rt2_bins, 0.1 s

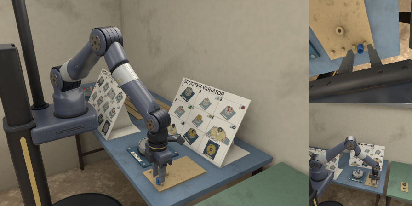R 235 -518 46, 0 0 -100, -1 -100 0, 34. Base. Camera -159 -1182 639, 47 80 -37, 86 -51 -2

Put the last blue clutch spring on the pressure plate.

0 128 128 127 128 128 128 176 128 128 128
